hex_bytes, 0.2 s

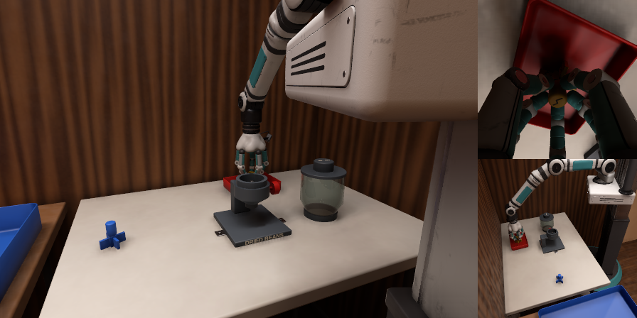R 40 308 946, 0 100 0, -13 0 -99, 22, tips 0 -20 146, 19 -6 146, 12 15 146, -10 15 146, -17 -6 146. Base. Camera 360, 0 26 97, 100 1 0

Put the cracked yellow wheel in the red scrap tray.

7CB83F6E0800800800BAB8007A080B8627E780B83B8557FE7C78537FE7967E67FE800800800
